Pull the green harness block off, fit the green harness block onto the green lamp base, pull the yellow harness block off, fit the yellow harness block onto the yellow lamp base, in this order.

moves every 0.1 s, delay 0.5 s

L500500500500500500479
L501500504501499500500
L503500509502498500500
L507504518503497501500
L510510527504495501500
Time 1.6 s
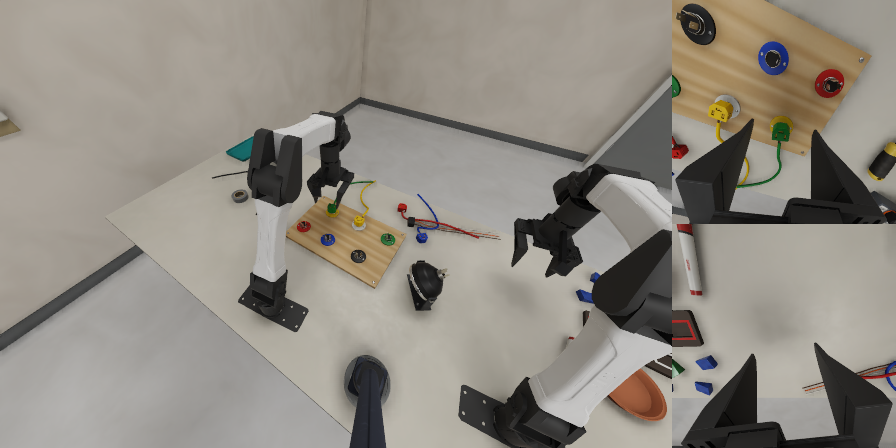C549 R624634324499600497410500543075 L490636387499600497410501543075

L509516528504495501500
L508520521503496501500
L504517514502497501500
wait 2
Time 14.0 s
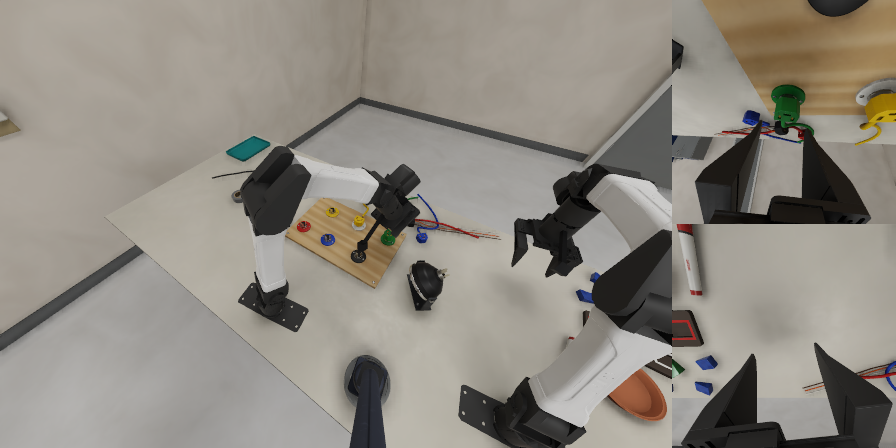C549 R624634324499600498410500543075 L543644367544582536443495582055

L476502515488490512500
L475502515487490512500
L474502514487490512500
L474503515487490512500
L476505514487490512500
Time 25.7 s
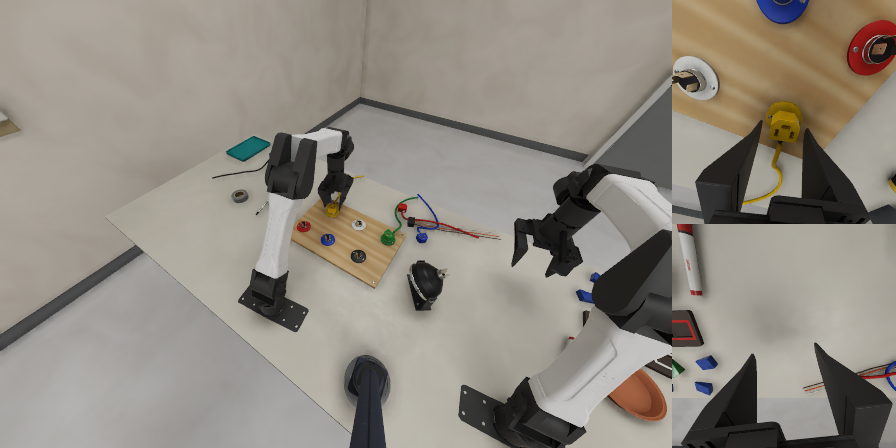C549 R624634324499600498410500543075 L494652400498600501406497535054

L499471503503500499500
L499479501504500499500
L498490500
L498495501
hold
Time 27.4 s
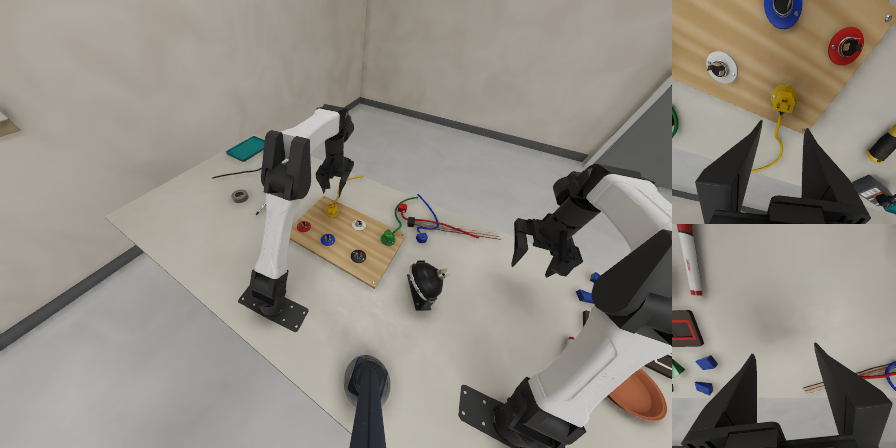C549 R624634324499600498410500543075 L494636400500600506406498535054

done
